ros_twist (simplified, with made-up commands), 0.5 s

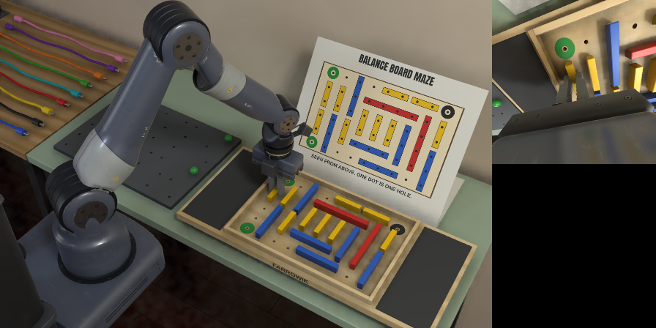R 452 -201 58, -1 1 -100, 1 -100 -1, 11. Base. Camera -458 -754 1130, 60 42 -68, 56 -83 -2

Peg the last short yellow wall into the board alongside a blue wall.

twist: {linear: {x: 0.000, y: 0.000, z: 0.024}, angular: {x: 0.00, y: 0.00, z: 0.00}}
gripper: {position: 0.026}
cmd_vel: {linear: {x: 0.000, y: 0.000}, angular: {z: 0.000}}
